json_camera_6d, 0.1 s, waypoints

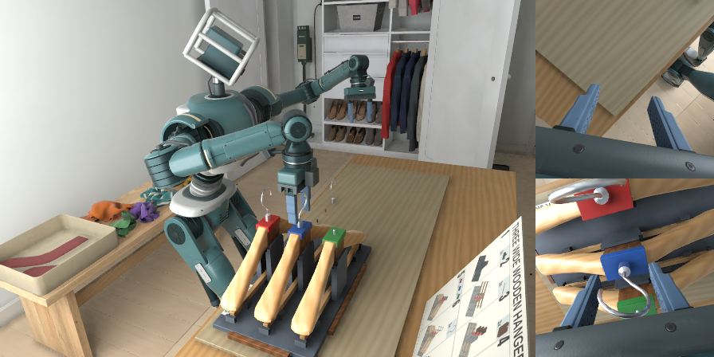R 74 78 971, 6 92 40, 49 -37 78, 56. L 356 -228 1598, 7 99 15, -100 7 -2, 58. Base. Camera 678, -6 -92 -40
{"right": {"position": [0.074, 0.078, 0.971], "rotation": [-0.867, -0.147, 0.477, 0.495, -0.375, 0.784], "gripper": 0.056}, "left": {"position": [0.356, -0.228, 1.598], "rotation": [0.029, 0.149, -0.988, -0.997, 0.070, -0.019], "gripper": 0.058}, "base": [0.000, 0.000, 0.000]}

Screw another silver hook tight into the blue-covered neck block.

{"right": {"position": [0.074, 0.078, 0.972], "rotation": [-0.974, -0.032, 0.226, 0.219, -0.404, 0.888], "gripper": 0.016}, "left": {"position": [0.356, -0.228, 1.598], "rotation": [0.029, 0.141, -0.990, -0.997, 0.068, -0.020], "gripper": 0.058}, "base": [0.000, 0.000, -0.001]}
